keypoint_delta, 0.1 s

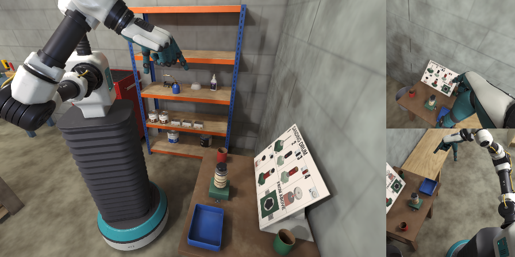R -77 126 513, 15 94 30, 98 -11 -15, 72, tips 15 -12 123, 16 105 124, 6 44 74, -10 40 66, -21 39 60. Base. Camera 717, 0 54 84, 100 1 0

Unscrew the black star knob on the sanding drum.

R534522468515486534502493512t500500500i500500500m500500500r500500501l501499500 B500500500
